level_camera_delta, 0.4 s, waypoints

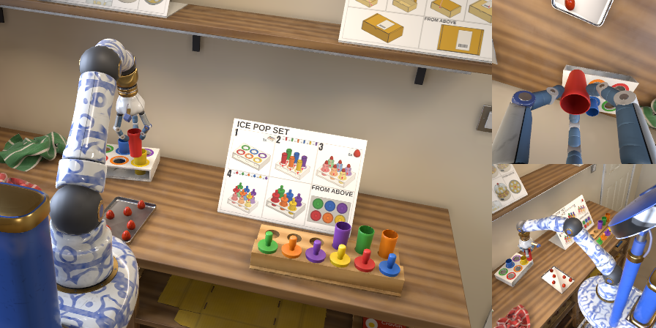R -296 767 1544, 9 99 13, -91 3 42, 39, tips 0 -25 146, 25 15 146, -24 15 146. Base. Camera 957, 4 48 88, 100 -8 0

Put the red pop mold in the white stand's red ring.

R361503569500491500486t500510496i487493495m513493495 B500500500
